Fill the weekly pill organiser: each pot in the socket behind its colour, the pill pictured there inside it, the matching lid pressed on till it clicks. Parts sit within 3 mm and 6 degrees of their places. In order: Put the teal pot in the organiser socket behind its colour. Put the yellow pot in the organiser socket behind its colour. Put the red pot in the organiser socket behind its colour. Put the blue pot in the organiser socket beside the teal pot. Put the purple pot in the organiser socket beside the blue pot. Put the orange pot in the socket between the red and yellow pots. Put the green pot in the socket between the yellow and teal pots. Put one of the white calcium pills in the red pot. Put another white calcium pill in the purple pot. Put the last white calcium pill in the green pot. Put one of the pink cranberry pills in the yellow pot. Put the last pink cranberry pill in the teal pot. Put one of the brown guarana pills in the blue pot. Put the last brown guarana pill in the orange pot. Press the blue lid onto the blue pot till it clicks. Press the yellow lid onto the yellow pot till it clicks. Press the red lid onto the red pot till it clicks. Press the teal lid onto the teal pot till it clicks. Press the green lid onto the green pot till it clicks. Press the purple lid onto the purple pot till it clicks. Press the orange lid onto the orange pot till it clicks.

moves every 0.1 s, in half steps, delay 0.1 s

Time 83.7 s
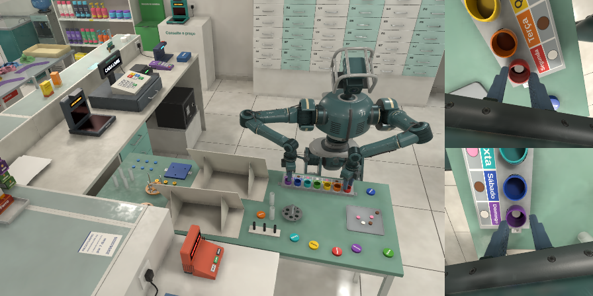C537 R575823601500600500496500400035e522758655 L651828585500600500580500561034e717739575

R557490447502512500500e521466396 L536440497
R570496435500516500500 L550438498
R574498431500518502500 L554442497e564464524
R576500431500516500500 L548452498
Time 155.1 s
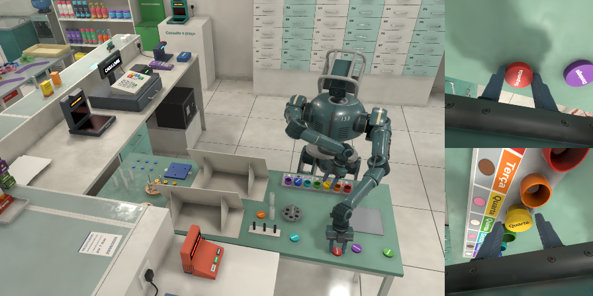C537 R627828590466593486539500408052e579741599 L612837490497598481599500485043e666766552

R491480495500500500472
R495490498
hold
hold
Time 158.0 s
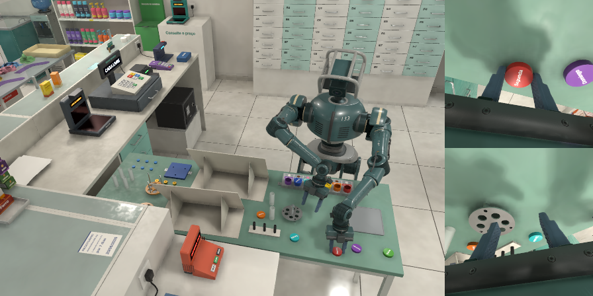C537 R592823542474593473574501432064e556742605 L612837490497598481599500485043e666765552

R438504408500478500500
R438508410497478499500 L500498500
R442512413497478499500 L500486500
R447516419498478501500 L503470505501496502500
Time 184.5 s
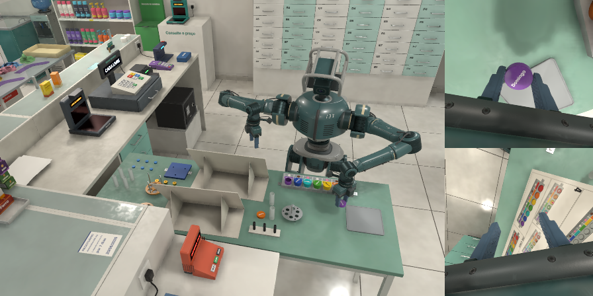C537 R529782628500600500527500404064e494746692 L630819547499600501585500552043e701743563

B503462513
B503461514
B503461514
B502461514
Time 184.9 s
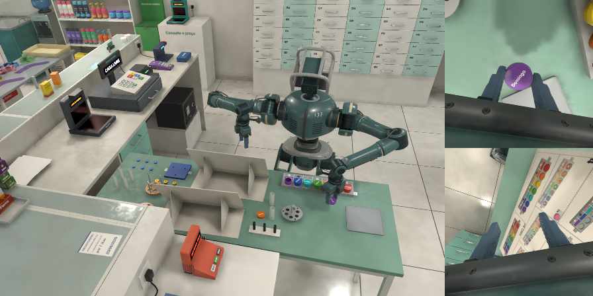C537 R516782629500600500531500405064e478746692 L620819552499600501583500555043e689743571

B502461514
B503462514
B503464513
B503466512
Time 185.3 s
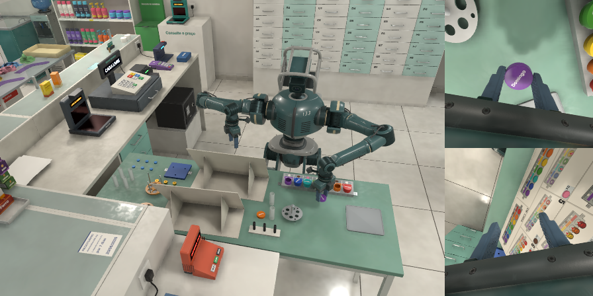C537 R502782630500600500535500406064e461746691 L609819557499600500581500559043e678743579

B502468511
B502471510
B502474509
B502476509
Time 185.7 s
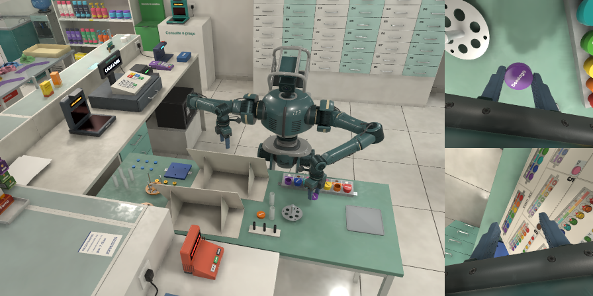C537 R489783630500600500538500408064e447746689 L598819561499600500579500562043e667743585

B501480507
B501484506
B501488504
B500492503
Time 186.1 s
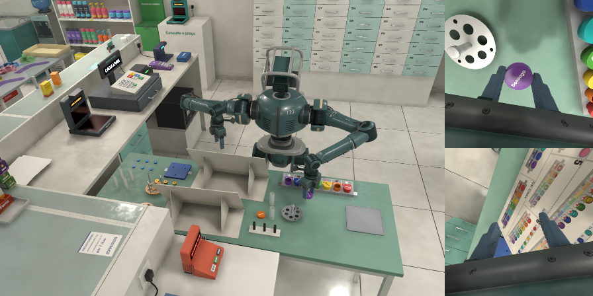C537 R482782630500600500540500408064e438746688 L593819563499600500577500563043e661743588

hold
hold
hold
hold
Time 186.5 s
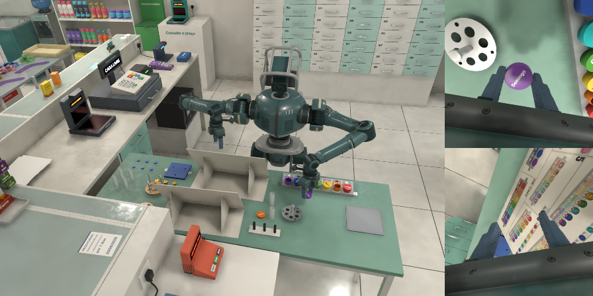C537 R481782630500600500540500409064e436746688 L592819564499600500577500563043e659743589

hold
hold
hold
L489502528
L476502558
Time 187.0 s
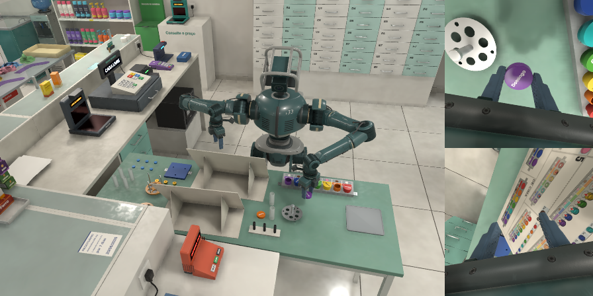C537 R481782630500600500540500409064e436746688 L592819564499600501577500564043e659743589

L466502581
L460504591
L458506598500500500500e463486487
L458508598
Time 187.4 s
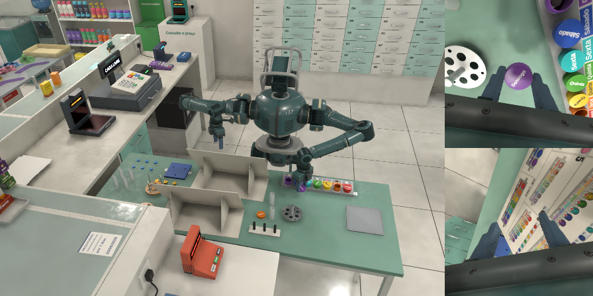C537 R481782630500600500540500409064e436746688 L586820579500600500577500564043e657742588

L461510595
L463514588
L472520567
L482526542
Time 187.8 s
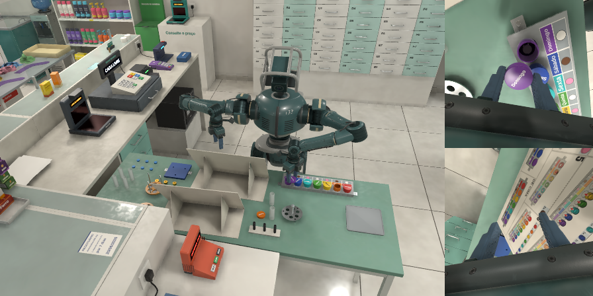C537 R481782630500600500540500409064e436746688 L578822599500600500577500564043e646740584

L492520519
L498508507
hold
hold
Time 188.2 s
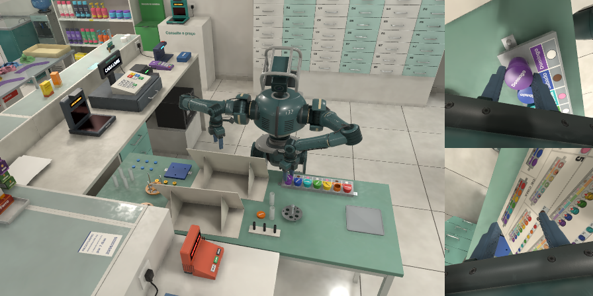C537 R481782630500600500540500409064e436746688 L575826605500600500577500564043e641742582

L499504498
L499508498
L499510498
L500512500
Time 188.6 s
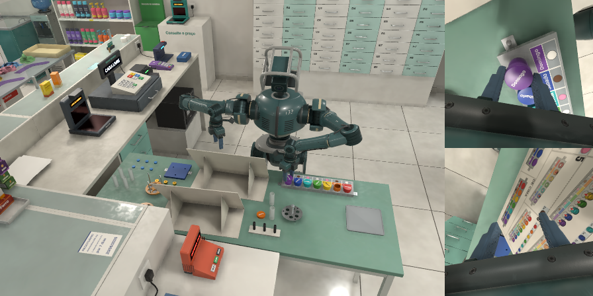C537 R481782630500600500540500409064e436746688 L575827605500600500577500564043e641742582

L500510500
L500508500
hold
hold
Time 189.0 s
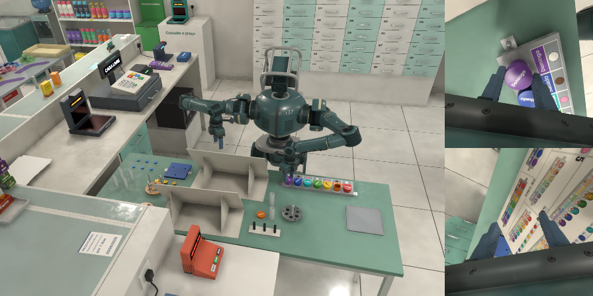C537 R481782630500600500540500409064e436746688 L575829604500600500577500564043e640744582

hold
L500500500500500500510
L500500500500500500509
hold
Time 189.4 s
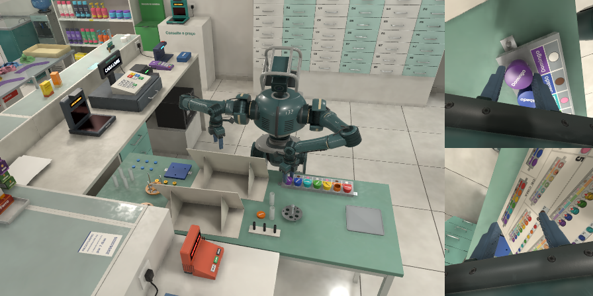C537 R481782630500600500540500409064e436746688 L575829605500600500577500564044e640744582

hold
L500494500e501490502
L500482500e501482504
L499480498500500500472
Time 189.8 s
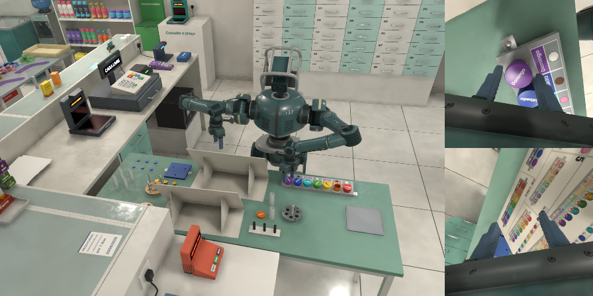C537 R481783630500600500540500409064e436746688 L575828605500600500577500564052e640743582

L499488498
hold
hold
hold
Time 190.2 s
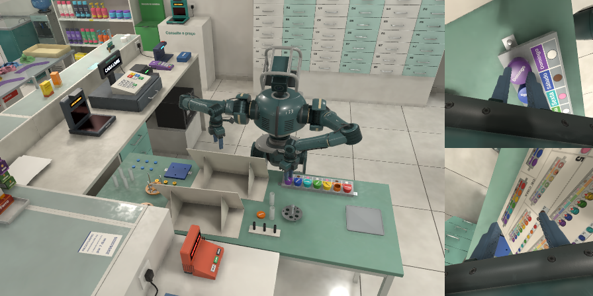C537 R481783630500600500540500409064e436746688 L575826604500600500577500564025e641741583

hold
L500504500
L500510500
L500520500
L500528500
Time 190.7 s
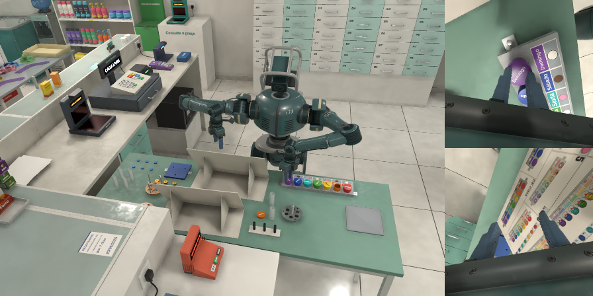C537 R481782630500600500540500409064e436746688 L575827604500600500577500564024e640742582

L500530500
hold
hold
hold
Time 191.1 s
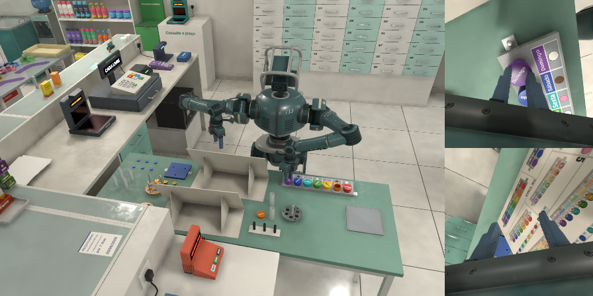C537 R481782630500600500540500409064e436746688 L575828604500600500577500564024e640742582

hold
L502498499
L504470491501500502540
L507448457499498502500
L513444422500496500500
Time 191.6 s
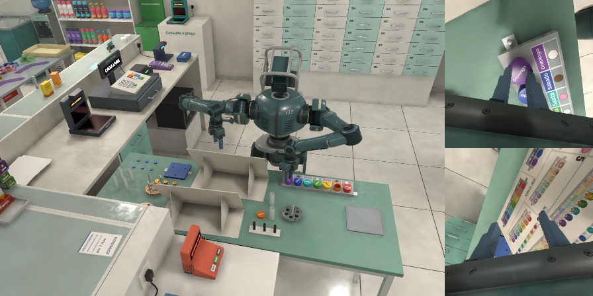C537 R481783630500600500540500409064e436746688 L575827604500600500577499564024e641741583

L514454403500494500500
L510464398500494500500e524490512
L502472396e505492505
L491476397499496498500
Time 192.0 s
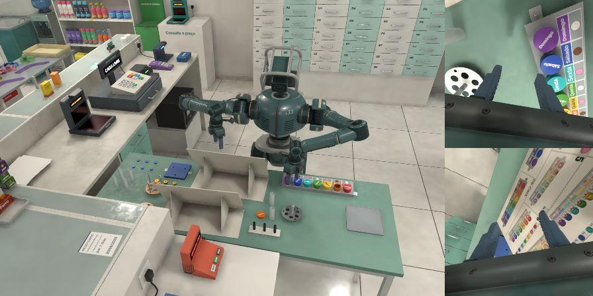C537 R481782630500600500540500409064e436746688 L578815585499600500575500567060e650738586

L478480400499494498500
L466484403500494500500
L453488407500496500500
L440488414498496501500
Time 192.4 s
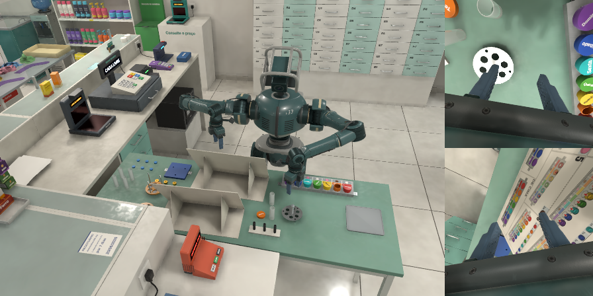C537 R481782630500600500540500409064e436746688 L573811564500600501572500569064e644739584

L424492433498494501500
L411494451498494501500
L398498475498494501500
L395504495e391510504
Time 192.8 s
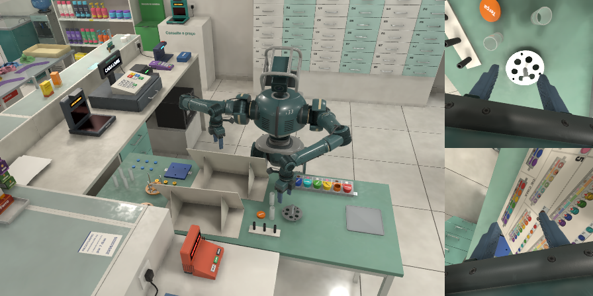C537 R481782630500600500540500409064e436746688 L561809550500600501570500571064e625742580

L400524506498496501500
L411548509498494501500
L436574509500494500500
L462586506500496500500
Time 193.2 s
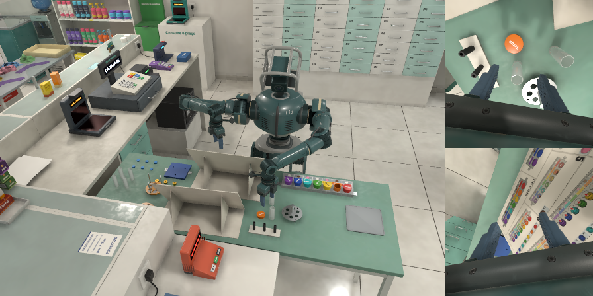C537 R481782630500600500540500409064e436746688 L538813549500600501567500574064e604747582

L483580505498496501500
L492562502
L498534501
hold
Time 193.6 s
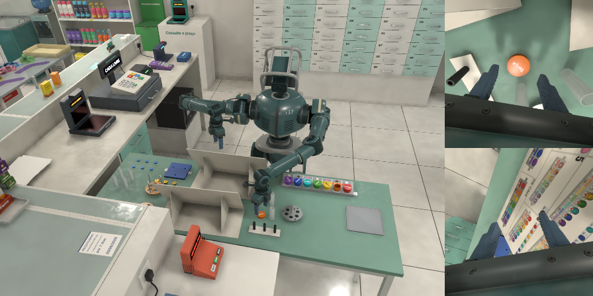C537 R481782630500600500540500409064e436746688 L533828549500600500565500576064e597757583

hold
L500512500
L500522500
L498530501
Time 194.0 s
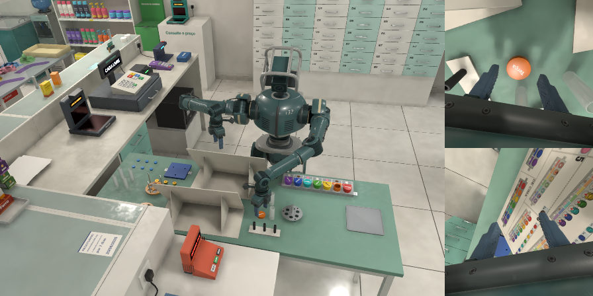C537 R481782630500600500540500409064e436746688 L532831549499600500565500576064e597758583

L500528500
L500522500
L500514500
hold
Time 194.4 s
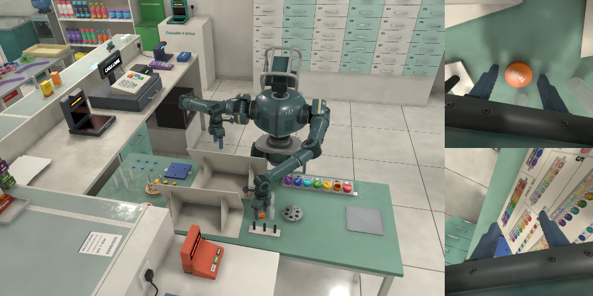C537 R481782630500600500540500409064e436746688 L532837549500600500565500576064e596761584

L500502500
L500500500500500500466
hold
hold
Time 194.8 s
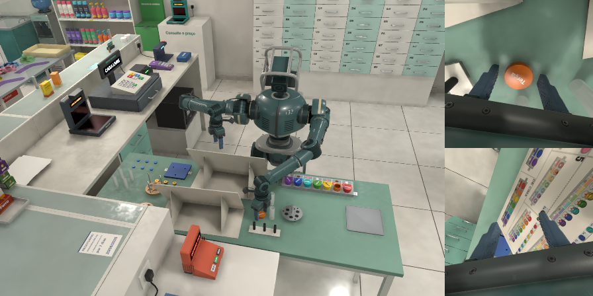C537 R481782630500600500540500409064e436746688 L532838549499600500565500576064e596762584

hold
hold
hold
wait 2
L500468500
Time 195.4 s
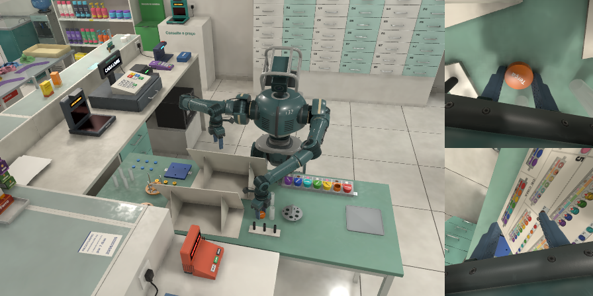C537 R481782630500600500540500409064e436746688 L532838549500600500565500576043e596762584

L500432500
L501404498
L508398500
L525398502
